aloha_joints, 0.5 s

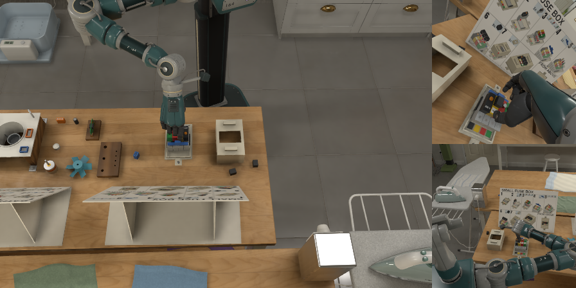R joints 89 89 -98 128 49 -66 70, 451 -346 94, 1 0 -100, 93 -36 0, 30, tips 15 16 124, 15 77 125, 6 44 74, -10 41 66, -22 39 60. Torso joints 695. Base. Camera 1096 -512 1172, -44 21 -87, 38 92 2
[1.553, 1.549, -1.712, 2.228, 0.861, -1.160, 1.217, 0.31, 0.015, 0.016, 0.124, 0.015, 0.077, 0.125, 0.006, 0.044, 0.074, -0.010, 0.041, 0.066, -0.022, 0.039, 0.060, 0.695, 0.000, 0.000, 0.000]

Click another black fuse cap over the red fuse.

[1.589, 1.455, -1.621, 2.048, 1.229, -0.971, 0.563, 0.32, 0.015, 0.016, 0.124, 0.015, 0.076, 0.126, 0.006, 0.043, 0.073, -0.010, 0.041, 0.065, -0.021, 0.039, 0.060, 0.695, 0.000, 0.000, 0.000]
